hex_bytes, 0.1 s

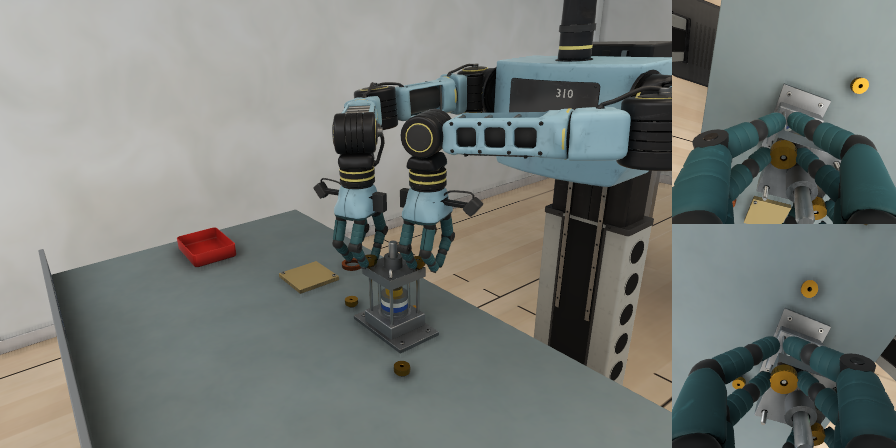R 21 388 818, 0 100 0, 57 0 82, 2, tips 19 -11 128, 19 7 127, -19 18 131, -19 -18 131. L 133 387 778, 0 100 0, -61 0 -79, 1, tips 18 10 129, 19 -6 127, -19 -18 130, -19 18 130. Base. Camera 530, -2 37 93, 100 6 0

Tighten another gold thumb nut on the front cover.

80381680180A80A954FCC8008008008008008008008008008008008007FF8178057FA7F493DFF080080080080080080080080080080080C802800800800
